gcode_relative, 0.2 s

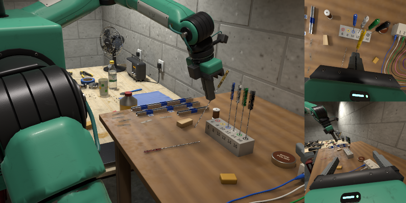R 555 -421 215, 56 83 -7, 83 -55 13, 110. L 598 -47 187, 30 -5 -95, -11 -99 2, 2. Camera 18 -623 488, 51 78 -38, 84 -54 1

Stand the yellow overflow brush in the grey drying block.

T1 G91 G1 X0.0 Y-0.1 Z0.0
T2 G91 G1 X25.3 Y13.4 Z-1.9 A-1.3 B-12.2 C-0.1 S0.0
